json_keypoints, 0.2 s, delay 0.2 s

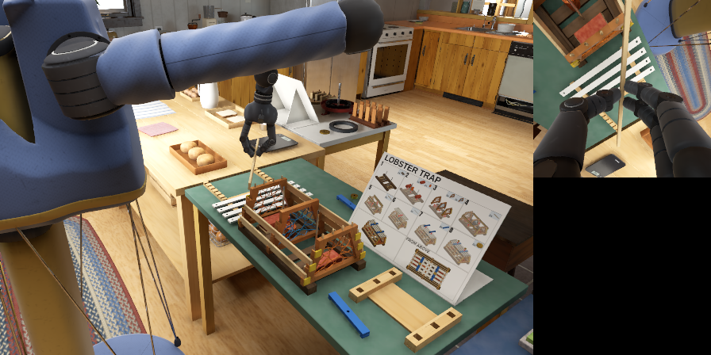R 574 88 1019, -11 6 -99, -89 43 12, 1, tips 0 -12 176, 15 11 178, -15 11 178. Camera 96 -1127 1575, 35 82 -45, 92 -39 1
{"arm": {"points": [586.8, 80.4, 1138.0, 583.0, 83.1, 1017.6, 564.4, 92.0, 1020.2], "thumb": [0.0, -12.2, 175.9], "index": [15.2, 11.1, 177.7], "middle": [-15.2, 11.0, 177.8]}}

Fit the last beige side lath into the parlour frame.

{"arm": {"points": [563.7, -23.8, 1141.5, 561.9, -25.1, 1021.1, 542.0, -24.3, 1023.0], "thumb": [0.0, 10.7, 163.6], "index": [15.2, -6.9, 169.7], "middle": [-15.2, -7.6, 169.3]}}
